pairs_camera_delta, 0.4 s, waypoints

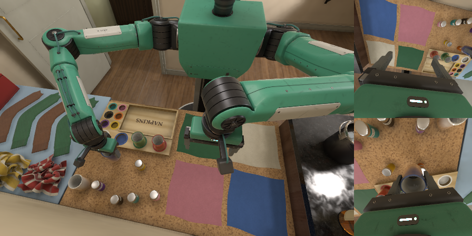R -283 152 707, 3 54 84, -98 -15 13, 59. L 90 84 465, 3 52 85, -98 -14 12, 110. Base. Camera 817, -3 -53 -85

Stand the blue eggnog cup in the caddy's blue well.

R: position x=-13 y=-86 z=+69 rotation rx=+0.3 ry=+0.1 rz=-0.1 grip=-4 | L: position x=+0 y=+0 z=+0 rotation rx=-0.1 ry=-0.1 rz=+0.0 | base forward=+0 left=+0 turn_left=+0.0
